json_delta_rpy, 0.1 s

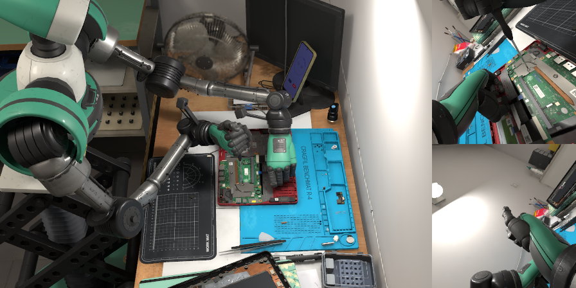R 514 -14 222, 94 5 35, -1 -99 15, 0, tips 54 100 77, 23 46 56, 5 45 53, -12 42 46, -29 40 44. L 555 -10 10, 0 1 -100, 6 100 1, 1, tips 18 -35 106, 18 -59 108, 7 -43 74, -10 -40 65, -21 -39 59. Base. Camera 439 -1183 1246, -2 73 -68, 100 -3 -6

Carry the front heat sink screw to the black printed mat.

{"right": {"position": {"x": 0.7, "y": -0.8, "z": 0.7}, "rotation": {"roll": -0.1, "pitch": 0.1, "yaw": -1.7}}, "left": {"grip": 0.03}}
